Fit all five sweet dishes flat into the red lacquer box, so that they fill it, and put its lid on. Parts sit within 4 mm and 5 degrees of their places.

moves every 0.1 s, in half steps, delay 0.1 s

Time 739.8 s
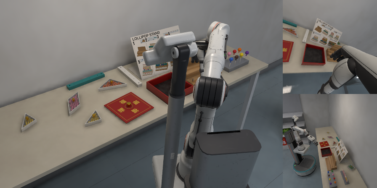C536 R579689574500600499489501599136t521485675i530648677m506649678r482650673l460647646e561637443

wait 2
Ri501500500m501500500r500485502l500497502
Ri503500500m502500500r501441491l502469509
Ri503500500m503500500r502417458l509424494
Rr503431425l510415454
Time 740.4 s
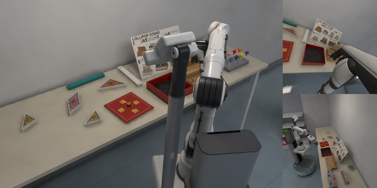C536 R579689574500600499489501599136t521485675i532648677m507649678r483606670l462625654e561637443

Rr502470436l506447436
Rl501486452
R500500500r501500492l500501482
Rr501500497l501500495
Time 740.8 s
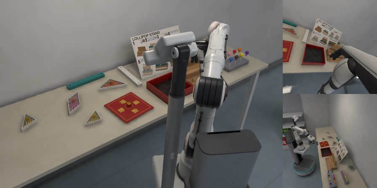C536 R579689574500600499489501599136t521484675i533648677m509649678r485557596l469554590e561637443

Rl501500497 B503504500
B509516500
Rl501501498 B517529501
B523539501
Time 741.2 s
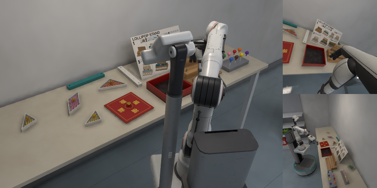C536 R575689576499600500489500599136t521484675i533648677m509649678r486557594l470554587e558637444

Rl500501499 B526543501
Rl500501499 B524539500
Rl500501499 B518529500
B509515500
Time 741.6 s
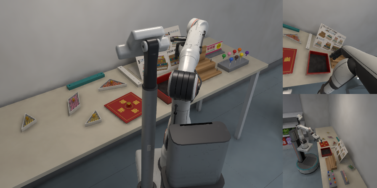C536 R556689585500600499489501599136t521484675i533648677m509649678r486557594l470555585e540637453

Ri501500500
hold
hold
hold
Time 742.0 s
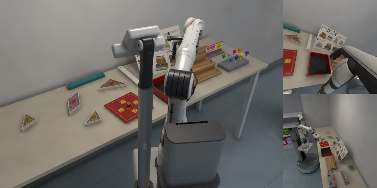C536 R554689585500600499489501599136t521484675i534648677m509649678r486557594l470556585e536637455

hold
hold
R492502499t500504501i500493501m500496500
R478506500t500509501i500488501m500491500
R457512499t500511501i500486500m500488500
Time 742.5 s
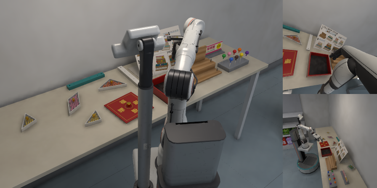C536 R553689586500600499489501599136t521485676i534646678m509648678r486557594l470556585e536637454

R439516498t500513500i500489500m500488500
R418522497500502500500t500512500i500488500m500488500
R402528497t500512500i500487500m500488500
R394530499t500513500i500488500m500488500
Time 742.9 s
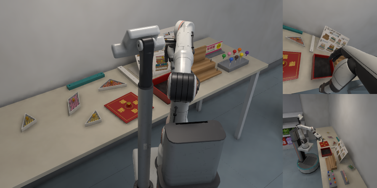C536 R541693585500600499489501599108t522502677i534629678m509633678r486557594l470556585e539638451

R394530499502502502500t500512500i500488500m500488500
R392530497t500511500i500488500m500488500
R392530497t500510500i500488500m500488500
R392530497501500504500t500510500i500488500m500488500
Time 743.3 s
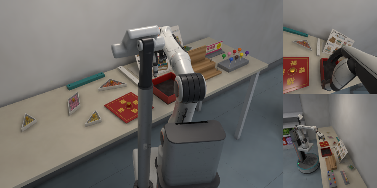C536 R517700584501600500491501600076t522517677i534612678m509617678r486557594l470556585e546638451

R394530497501502504500t500509500i500494500m500488500
R392532497t500509500i500495500m500489500
R392532499t500509500i500497500m500495500
R392530499498502502500t500501500
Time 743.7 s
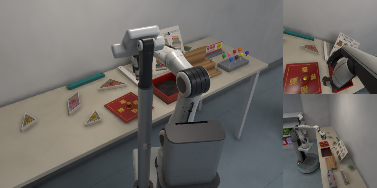C536 R497706584501600500492500600054t522527677i534601678m509603678r486557594l470556585e549636460

R392530497t501510498i499492499m500494498r500501497l500500497
R392530497t500502500i500499500m500499500r499500500l501500500
R394530497501500504500t500507499i500497499m500497499r500500499l500500499
R394532499501502504500t499498501i500503500m500502501r500500502l500500501
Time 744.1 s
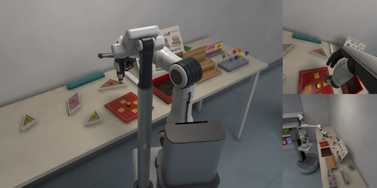C536 R470713583502600499494501600037t522537676i533595678m509596677r486557592l470556583e543635472

R394532499r500500501
R394530499500502502500
R396528496
R396530496501502504500
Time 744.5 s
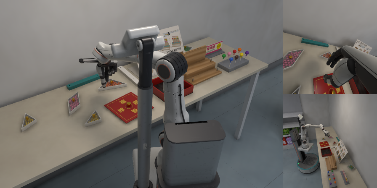C536 R446720583501600500495500600041t521535677i533597678m509598678r486557594l469556584e530636484

R394530499
R394530499
R396530498500500502500
R400536498500502502500
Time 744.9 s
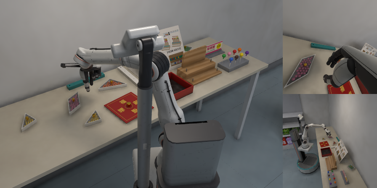C536 R423727582501600500496500600041t521535677i533597678m509598678r486557594l469556584e513641493

R409542498
R429550497
R455550499501502504500
R480544501
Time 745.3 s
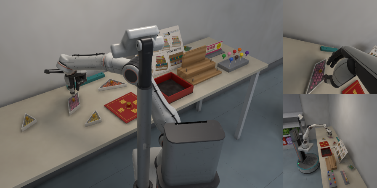C536 R403737581502600499498501600041t521535677i533597678m509598678r486557594l469556584e497650499

R496538501
R504528499
R504520499
hold
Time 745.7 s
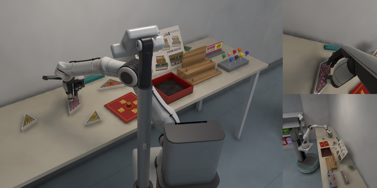C536 R400746581500600500499500600041t521535677i533597678m509598678r486557594l469556584e493653501

hold
hold
R502498500
hold
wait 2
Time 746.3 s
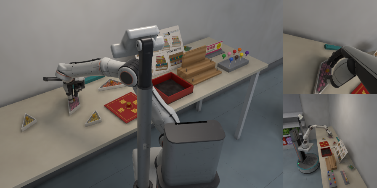C536 R400747581500600500498500600041t521535677i533597678m509598678r486557594l469556584e493653501

hold
hold
R504496497
hold
R504496497
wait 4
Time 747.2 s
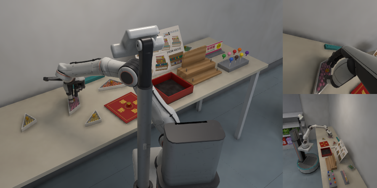C536 R400747581500600500498500600041t521535677i533597678m509598678r486557594l469556584e494653500

R502498500
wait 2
R502502500t500505500i500497500m500495500
R502506500
R504510501t500505500i500497500m500495500
R504510501t500504500i500497500m500495500
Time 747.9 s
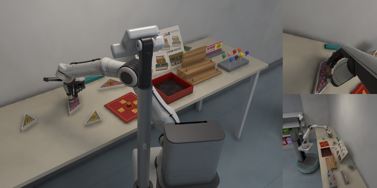C536 R400748581500600500498500600033t521540677i533595678m509593678r486557594l469556584e493653501

R504510501t500504500i500497500m500495500
R504506499t500504500i500497500m500495500
R504502499t500504500i500497500m500495500
R502500500t500504500i500497500m500495500
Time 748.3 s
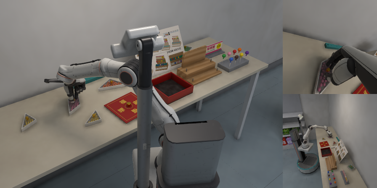C536 R401750582500600500498500600023t522544677i533591678m509587678r486557594l469556584e493654501

Rt500504500i500497500m500495500
Rt500504500i500496500m500495500
Rt500504500m500495500
Rt499504500i500496500m500495500
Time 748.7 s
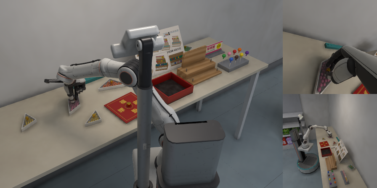C536 R400751582500600500498500600013t522549677i533587678m509581678r486557594l469556584e493654501

Rt499500500i500496501m500495500
Rm500500499
Ri500495500
Ri500493499
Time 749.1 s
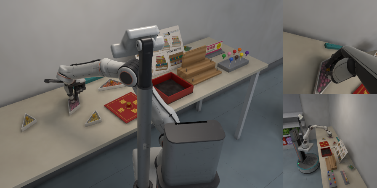C536 R401751582500600500498500600010t521549677i533583679m509578678r486557594l469556584e493654501

Ri500493499
Rt500503499i500499499
Rt501508498i499499499m500498499r500501498l501500498
Rt501511497i499497499m500496499r500500496l501501496
Rt501509498i499496499m500497499r500500496
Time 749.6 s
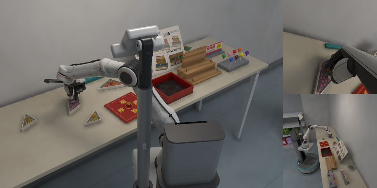C536 R400751582500600500498500600007t521550677i534579678m509579677r486557593l470556584e493654501

Rm500497499r500500496l501501496
R502494500r500500496l501501497
R502488500r500501496l501501497
R502476500r500501496l500501497
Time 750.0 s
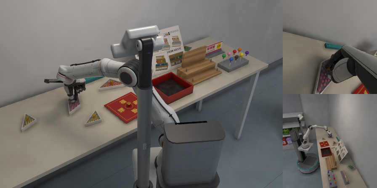C536 R400751582500600500498500600006t521551677i534579678m509578677r486557588l470557579e493654501

R502454498t501509497i499495498m500496498r500501496l500501497
R506434499502498500500t501510497r499501496l500501497
R521420505502492500500t501511497i499494498m500495498r499501496l500501497
R544420511500486500500
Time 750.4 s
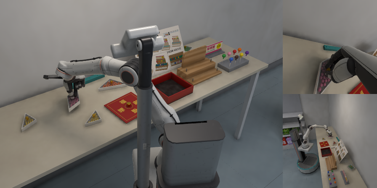C536 R401742582500600500498500600005t521552676i534579678m509578677r486558583l470558575e495652500

R574442519498482500500r500502498
R593468524500480500500l500500499
R606486528500480500500
R608492527500480500500
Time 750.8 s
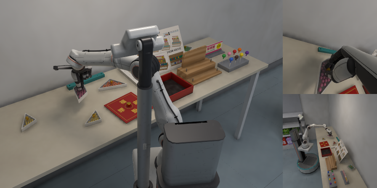C536 R415730586500600500485500599005t521552676i534579678m509578678r486560580l469559573e509644497

R608496529500480500500
R606496530500480500500
R608496529500480500500
R608496529502480500500
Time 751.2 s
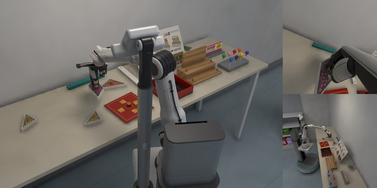C536 R437730593500600500470500595005t521552676i534579678m509578678r486560580l469559572e524638492

R606496528502482500500
R608496529500482500500
R608496529500480500500
R608498529500480500500
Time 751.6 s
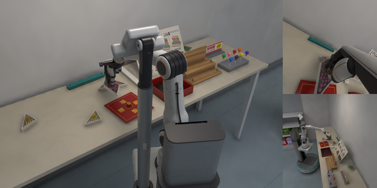C536 R460730599499600500456499590005t521552676i534579678m509578678r486560580l469559572e533636487

R608496529502480500500
R606496528500480498500
R610498527500480498500
R606500528500480500500
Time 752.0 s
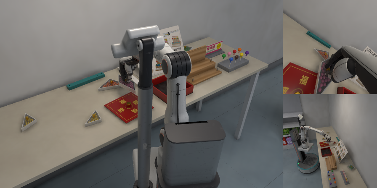C536 R483730606499600501442499582005t521552676i534579678m509578678r486560580l469559572e537636487

R608498529500480500500
R606498530500478498500
R606498528500478498500
R606498528500480498500
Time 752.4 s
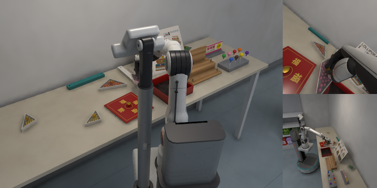C536 R506730613498600501430498572005t521552676i534579678m509578678r486560580l469559572e540637493

R606498528500480498500
R608500527500480498500
R606500528500480498500
R604500528500480498500
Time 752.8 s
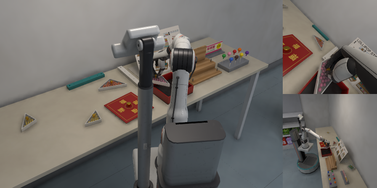C536 R529730620497600501420497560005t521552676i534579678m509578678r486560580l469559572e546640504

R599500527500480498500t501510497m499494497r499501499
R593502524498482498500
R576506520498486498500
R557510515500490498500
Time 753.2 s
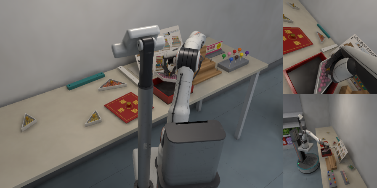C536 R550730626497600501412497547004t521552676i534579678m508577677r485561579l469559572e554646517

R534512509500494498500
R517510503500496498500
hold
hold
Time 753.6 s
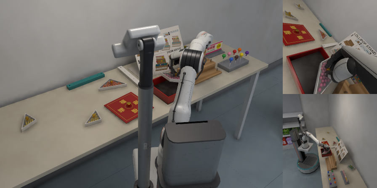C536 R559733629497600501409497542004t521552676i534579678m508577677r485561579l469559572e559651523

hold
R500498498
hold
hold
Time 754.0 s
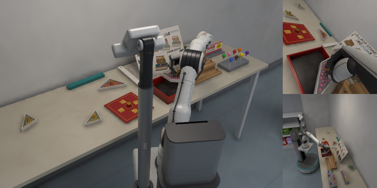C536 R559733629498600501409498542004t521552676i534579678m508577677r485561579l469559572e559651523

hold
hold
hold
R497496496
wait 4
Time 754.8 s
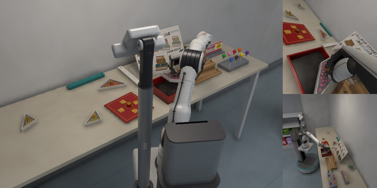C536 R559733628498600501409498542004t521552676i534579678m508577677r485561579l469559572e559651522

hold
hold
R500504500498498502500
R500512502496496503500
R502522502496496501500
